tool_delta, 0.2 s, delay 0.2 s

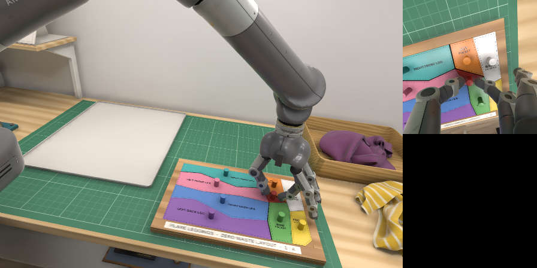R 227 440 483, 5 100 -3, 89 -5 -46, 20, tips 0 -23 175, 30 102 173, 0 20 178, -30 99 174. Camera 485, 4 50 86, 100 -8 0

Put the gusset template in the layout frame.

R500502463500500500508t500496500i500521485m500504500r500523485
